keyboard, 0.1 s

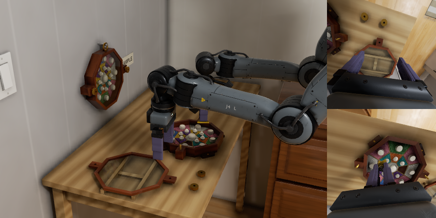R 149 635 1321, 1 100 0, -1 0 -100, 15. L 0 581 1005, 0 100 0, -30 0 -96, 94. Base. Camera 719, 0 42 91, 100 0 0

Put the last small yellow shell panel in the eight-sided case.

R> a14 f2 s17 e5 x15
